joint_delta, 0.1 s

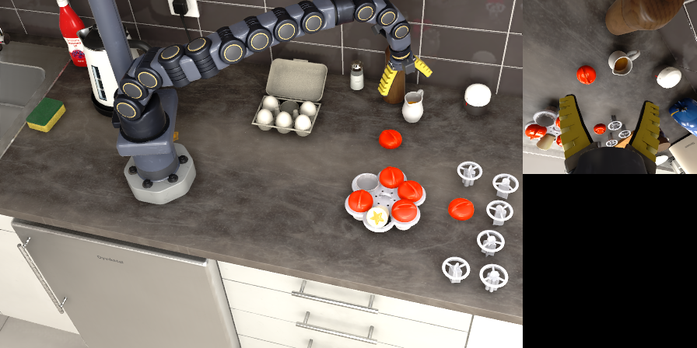R joints 16 25 -18 4 9 26 88, 589 107 160, 16 5 -99, 93 32 16, 75. Camera 395 -1109 1278, -9 65 -75, 99 1 -11

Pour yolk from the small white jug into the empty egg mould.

R445520535483485505622499
